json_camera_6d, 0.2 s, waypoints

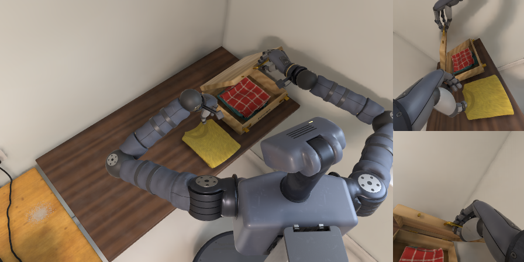R 264 -271 1382, -45 3 89, -32 -94 -13, 0, tips 15 38 124, 21 52 125, 4 54 125, -13 61 122, -26 49 109. L 44 -54 1309, -3 57 82, -54 69 -49, 34, tips 15 -22 124, 21 -72 125, 4 -72 125, -13 -72 122, -28 -74 109. Base. Camera 1266, 4 -57 -82
{"right": {"position": [0.264, -0.271, 1.382], "rotation": [-0.831, 0.348, -0.435, -0.323, -0.937, -0.133], "gripper": 0.000, "thumb": [0.015, 0.038, 0.124], "index": [0.021, 0.052, 0.125], "middle": [0.004, 0.054, 0.125], "ring": [-0.013, 0.061, 0.122], "little": [-0.026, 0.049, 0.109]}, "left": {"position": [0.044, -0.054, 1.309], "rotation": [0.844, 0.457, -0.281, -0.536, 0.685, -0.493], "gripper": 0.034, "thumb": [0.015, -0.022, 0.124], "index": [0.021, -0.072, 0.125], "middle": [0.004, -0.072, 0.125], "ring": [-0.013, -0.072, 0.122], "little": [-0.028, -0.074, 0.109]}, "base": [0.000, 0.000, 0.000]}

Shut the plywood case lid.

{"right": {"position": [0.276, -0.251, 1.385], "rotation": [-0.828, 0.344, -0.443, -0.312, -0.939, -0.145], "gripper": 0.000, "thumb": [0.017, 0.050, 0.119], "index": [0.020, 0.050, 0.124], "middle": [0.005, 0.048, 0.123], "ring": [-0.012, 0.059, 0.121], "little": [-0.027, 0.051, 0.109]}, "left": {"position": [0.044, -0.054, 1.308], "rotation": [0.844, 0.458, -0.280, -0.536, 0.685, -0.493], "gripper": 0.034, "thumb": [0.015, -0.022, 0.124], "index": [0.021, -0.072, 0.125], "middle": [0.004, -0.072, 0.125], "ring": [-0.012, -0.072, 0.122], "little": [-0.028, -0.074, 0.109]}, "base": [0.000, 0.000, 0.000]}
